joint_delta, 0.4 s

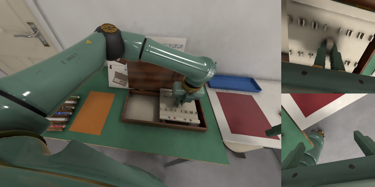R joints 136 73 -132 114 -113 96 -172, 429 -387 153, 0 0 -100, 0 -100 0, 110. L joints 102 2 -105 82 120 -94 124, 482 -34 86, 3 5 -100, 27 -96 -4, 11. Torso joints 280. Base. Head 23 52. Camera 159 29 508, 57 24 -79, 39 -92 0

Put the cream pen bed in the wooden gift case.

R500500500501500500500500 L491413485405506477503489 B500500500
